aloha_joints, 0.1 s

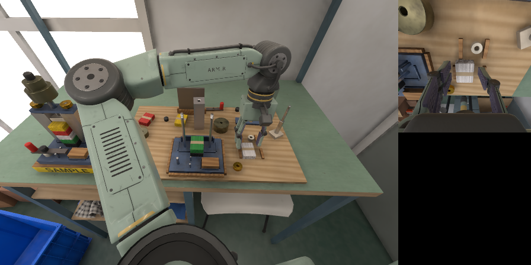R joints -18 110 80 113 -121 -93 -79, 512 -277 53, -14 5 -99, -31 -95 0, 54. Torso joints 606. Base. Head -17 47. Camera 233 -24 456, 65 -20 -73, -30 -95 0
[-0.316, 1.919, 1.390, 1.965, -2.110, -1.628, -1.380, 0.45, 0.606, 0.000, 0.000, 0.000, -0.303, 0.816]

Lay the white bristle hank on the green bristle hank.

[-0.315, 1.903, 1.409, 1.979, -2.087, -1.611, -1.385, 0.45, 0.606, 0.000, 0.000, 0.000, -0.303, 0.816]
